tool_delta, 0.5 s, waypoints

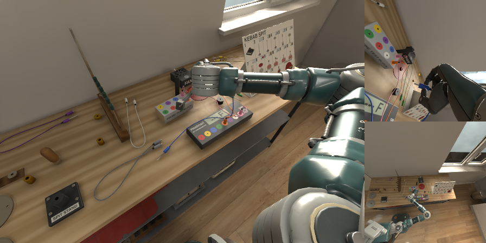R 94 383 527, 52 72 46, -52 -17 84, 2, tips 18 34 107, 19 56 108, 7 45 62, -10 44 55, -22 42 50. Base. Camera 595, 0 76 65, 100 0 0

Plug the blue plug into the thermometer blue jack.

R533427539514485495498t501507496i501493496m500500500r500500500l500500500 B500500500
